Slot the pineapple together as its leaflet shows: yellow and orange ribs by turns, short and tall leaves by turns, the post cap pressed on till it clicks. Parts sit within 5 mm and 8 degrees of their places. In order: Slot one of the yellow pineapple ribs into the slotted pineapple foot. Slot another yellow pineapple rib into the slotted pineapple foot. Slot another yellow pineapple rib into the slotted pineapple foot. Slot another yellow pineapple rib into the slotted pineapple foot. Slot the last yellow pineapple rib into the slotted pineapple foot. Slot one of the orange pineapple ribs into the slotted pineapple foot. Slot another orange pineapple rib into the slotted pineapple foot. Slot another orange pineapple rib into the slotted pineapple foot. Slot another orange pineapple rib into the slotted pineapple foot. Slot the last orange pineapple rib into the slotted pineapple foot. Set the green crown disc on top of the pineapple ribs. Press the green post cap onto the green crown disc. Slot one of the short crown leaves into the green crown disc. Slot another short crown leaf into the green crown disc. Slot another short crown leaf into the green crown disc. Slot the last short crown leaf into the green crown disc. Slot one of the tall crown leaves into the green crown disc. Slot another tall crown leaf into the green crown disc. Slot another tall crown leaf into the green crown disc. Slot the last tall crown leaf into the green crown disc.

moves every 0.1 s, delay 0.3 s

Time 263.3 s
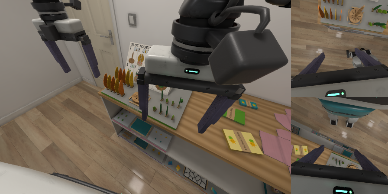C544 R514558285500600500403500526128e587502270 L435556340500600500597500475128e389493280 E515544

hold
B500500503
B500500509
B500500518
B500500528
L499500500 B500500537
R499500500 B500500544
L499500499 B500500551
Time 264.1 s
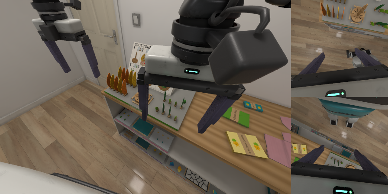C544 R514558285500600500403500526128e587502270 L435556340500600500597500474128e389493280 E515544

L499500499 B500500558
B500500564
B500500569
B500500574
B500500577
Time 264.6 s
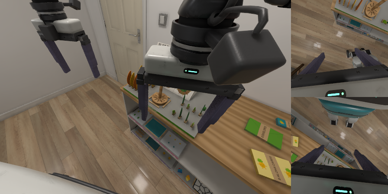C544 R514558285500600500403500526128e587502270 L434556340500600500597500475128e389493280 E515544

L499500500 B500500578
B500500578
B500500578
B500500577
B500500575
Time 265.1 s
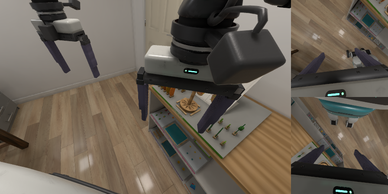C544 R514558285500600500403500526128e587502270 L434556340500600500597500474128e389493280 E515544

B500500572
B500500567
B500500561
L501500500 B500500555
B500500548
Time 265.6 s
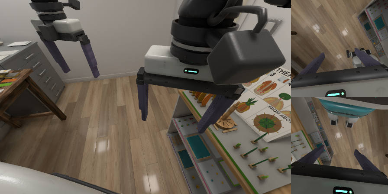C544 R514558285500600500403500526128e587502270 L434556340500600500597500474128e389493280 E515544

B500500540
L501500500 B500500532
B500500524
B500500515
R501500500 L501500500
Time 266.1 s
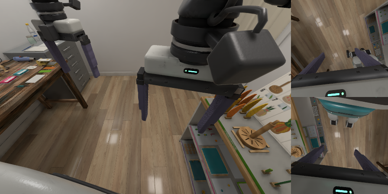C544 R514558285500600500403500526128e587502270 L434556340500600500597500474128e389493280 E515544

B504500500
B512500499
B522500500
B530500500
B537500500
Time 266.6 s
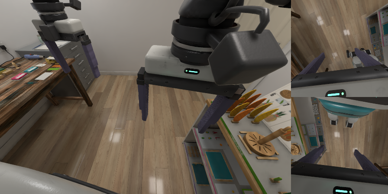C544 R514558285500600500403500526128e587503271 L435556340500600500597500474128e389493281 E515544

B544500500
L500500501 B550500500
B556500500
B560500500
B564500500
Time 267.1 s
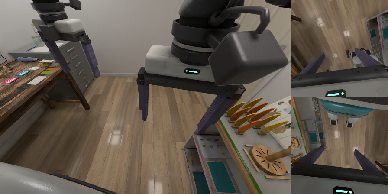C544 R514558285500600500403500526128e587502270 L435556340500600500597500474128e389493280 E515544

B566500499
B567500499
B568500500
B567500500
B565500500
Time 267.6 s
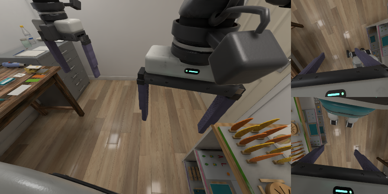C544 R514558285500600500403500526128e587502270 L434556340500600500597500474128e389493280 E515544

B561500500
B557500499
B552500499
B547500500
B540500500
